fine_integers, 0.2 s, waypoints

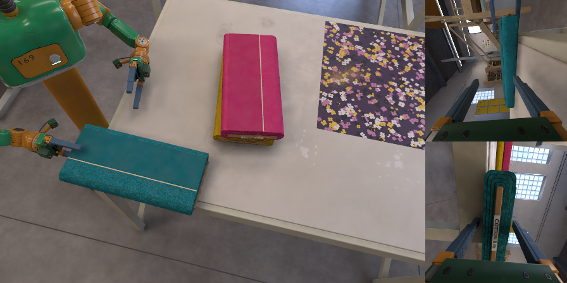R 351 -32 805, 72 69 0, 0 0 100, 76. L 278 189 860, 84 -55 -1, 0 1 -100, 80. Camera 908 96 1672, -39 25 -89, 53 85 1
35087,-3229,80501,7520,17454,17499,7560,27826,18870,86006,-8703,16320,-16095,7967

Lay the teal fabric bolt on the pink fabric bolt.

35098,-3264,80495,7402,17565,17501,3778,27877,18844,85998,-8652,16382,-16111,7967
